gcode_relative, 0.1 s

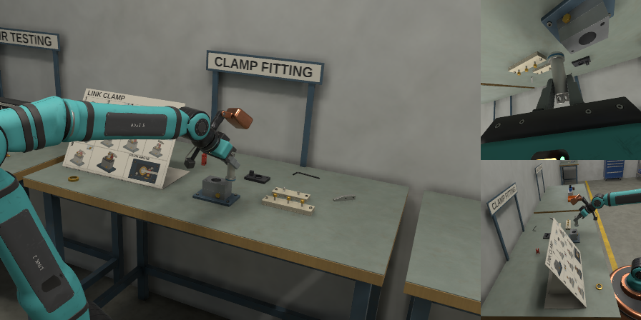R 535 -178 997, 69 -27 -67, 36 93 0, 23. Camera -683 -714 1482, 87 36 -34, 40 -91 5

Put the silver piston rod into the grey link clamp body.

G91 G1 X4.1 Y12.5 Z2.7 A-0.1 B-0.2 C-2.7 S1.0
